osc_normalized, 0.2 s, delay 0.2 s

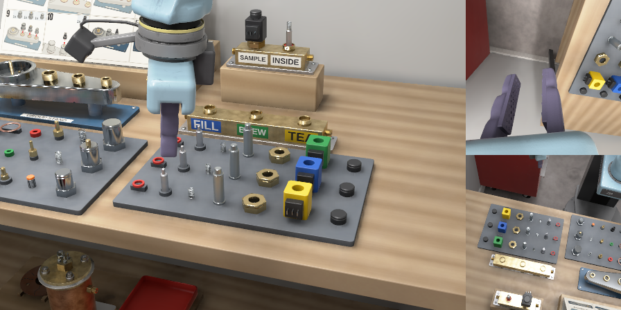R 283 -413 205, -4 9 -99, 90 43 1, 27. Camera -237 -680 496, 82 31 -49, 34 -94 -3

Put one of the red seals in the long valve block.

[0.249, 0.111, -0.052, 0.054, -0.009, -0.569, 0.26]
